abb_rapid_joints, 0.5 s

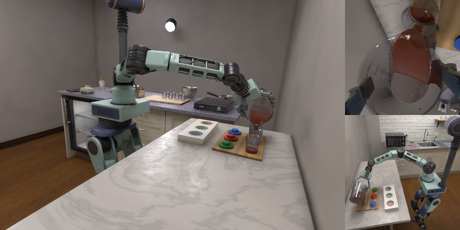R joints -135 -75 -103 76 -30 40 81, 736 114 162, 40 71 -58, -82 1 -57, 114. Torso joints 420. Base. Camera 761 -850 351, -43 87 -25, 89 45 4
MoveAbsJ [-135.2,-74.6,-102.6,76.3,-29.6,39.8,81.2], vmax, fine, tool0;
g_MoveTo 114.2;
Set_torso [420.0];
Set_base [0.0,0.0,0.0];

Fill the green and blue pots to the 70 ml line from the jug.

MoveAbsJ [-135.0,-74.7,-102.4,76.4,-29.5,39.8,81.0], vmax, fine, tool0;
g_MoveTo 90.1;
Set_base [0.0,0.1,0.0];
